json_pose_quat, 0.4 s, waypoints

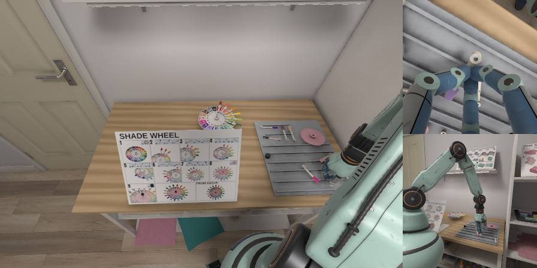R 181 -390 67, -2 -8 -100, 32 94 -8, 0, tips 0 -7 147, 5 4 147, -5 5 147. Base. Camera 40 185 741, 59 -20 -78, -33 -95 0
{"arm": {"position": [0.181, -0.390, 0.067], "rotation": [0.003, -0.163, -0.986, 0.042], "gripper": 0.000, "thumb": [0.000, -0.007, 0.147], "index": [0.005, 0.004, 0.147], "middle": [-0.005, 0.005, 0.147]}, "base": [0.000, 0.000, 0.000]}

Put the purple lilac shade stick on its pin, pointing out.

{"arm": {"position": [0.243, -0.340, 0.099], "rotation": [-0.009, -0.427, -0.904, 0.031], "gripper": 0.040, "thumb": [0.000, 0.021, 0.127], "index": [-0.028, -0.017, 0.115], "middle": [0.026, -0.015, 0.116]}}
